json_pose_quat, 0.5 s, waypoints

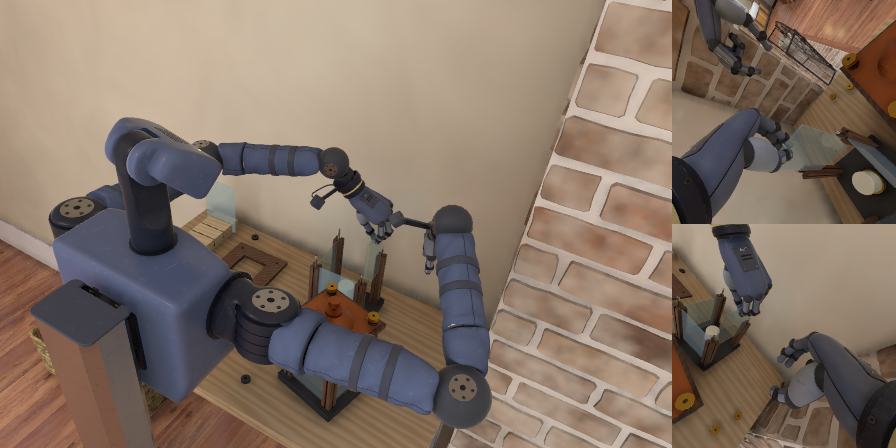R 477 -366 1204, 5 2 -100, 94 33 6, 38, tips 15 21 124, 24 73 126, 6 74 126, -10 40 66, -21 39 59. L 554 -201 1142, 28 -7 -96, 7 100 -5, 0, tips 15 -42 124, 22 -54 125, 5 -53 125, -10 -41 57, -21 -38 54. Base. Camera -450 -606 1994, 71 36 -61, 51 -86 7
{"right": {"position": [0.477, -0.366, 1.204], "rotation": [0.015, 0.577, 0.816, 0.025], "gripper": 0.038, "thumb": [0.015, 0.021, 0.124], "index": [0.024, 0.073, 0.126], "middle": [0.006, 0.074, 0.126], "ring": [-0.010, 0.040, 0.066], "little": [-0.021, 0.039, 0.059]}, "left": {"position": [0.554, -0.201, 1.142], "rotation": [0.143, 0.031, 0.989, -0.030], "gripper": 0.000, "thumb": [0.015, -0.042, 0.124], "index": [0.022, -0.054, 0.125], "middle": [0.005, -0.053, 0.125], "ring": [-0.010, -0.041, 0.057], "little": [-0.021, -0.038, 0.054]}, "base": [0.000, 0.000, 0.000]}

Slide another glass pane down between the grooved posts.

{"right": {"position": [0.477, -0.365, 1.204], "middle": [0.007, 0.074, 0.126], "ring": [-0.010, 0.041, 0.065], "little": [-0.021, 0.039, 0.058]}, "left": {"position": [0.554, -0.200, 1.064], "rotation": [0.145, 0.025, 0.988, -0.039], "thumb": [0.020, -0.073, 0.107], "index": [0.020, -0.039, 0.118], "middle": [0.005, -0.038, 0.116], "ring": [-0.010, -0.041, 0.058], "little": [-0.019, -0.039, 0.055]}}
